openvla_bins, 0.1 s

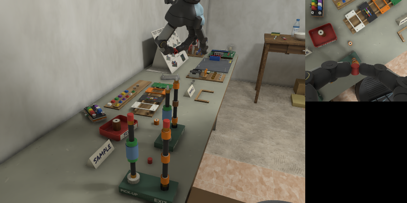R 73 -167 763, -17 68 72, 85 -27 46, 11, tips 0 -20 158, 30 109 169, 0 14 160, -30 110 169. Camera 499, 0 -90 -43

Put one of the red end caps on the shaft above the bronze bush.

125 132 123 140 123 133 0 128 126 129 128 129 127 128 128 127 128 129 127
